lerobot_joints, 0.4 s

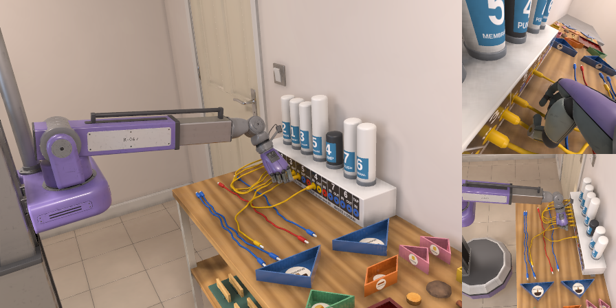R joints 2 80 168 -30 -68 105, 756 -105 37, 28 14 -95, -3 -99 -16, 5, tips 18 31 104, 18 65 105, 6 36 86, -8 32 78, -18 32 70. Torso joints 707. Base. Camera -7 -1365 767, 38 85 -38, 89 -44 -11
{"j1.pos": 2.1, "j2.pos": 79.8, "j3.pos": 168.5, "j4.pos": -30.4, "j5.pos": -68.3, "j6.pos": 104.6, "grip.pos": 5, "thumb_x.pos": 17.6, "thumb_y.pos": 30.7, "thumb_z.pos": 104.2, "index_x.pos": 17.9, "index_y.pos": 65.1, "index_z.pos": 105.0, "middle_x.pos": 6.4, "middle_y.pos": 36.1, "middle_z.pos": 86.4, "ring_x.pos": -8.5, "ring_y.pos": 31.6, "ring_z.pos": 78.1, "little_x.pos": -17.9, "little_y.pos": 32.5, "little_z.pos": 69.8, "t1.pos": 706.8, "forward.pos": 0.0, "left.pos": 0.0, "turn_left.pos": 0.0}

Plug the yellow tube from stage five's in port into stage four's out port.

{"j1.pos": 2.3, "j2.pos": 80.7, "j3.pos": 153.7, "j4.pos": -30.4, "j5.pos": -69.7, "j6.pos": 105.3, "grip.pos": 7, "thumb_x.pos": 17.6, "thumb_y.pos": 29.4, "thumb_z.pos": 104.3, "index_x.pos": 17.5, "index_y.pos": 65.6, "index_z.pos": 105.0, "middle_x.pos": 6.3, "middle_y.pos": 36.3, "middle_z.pos": 86.6, "ring_x.pos": -8.6, "ring_y.pos": 30.9, "ring_z.pos": 77.2, "little_x.pos": -17.9, "little_y.pos": 32.3, "little_z.pos": 70.6, "t1.pos": 706.8, "forward.pos": 0.2, "left.pos": 0.0, "turn_left.pos": 0.0}
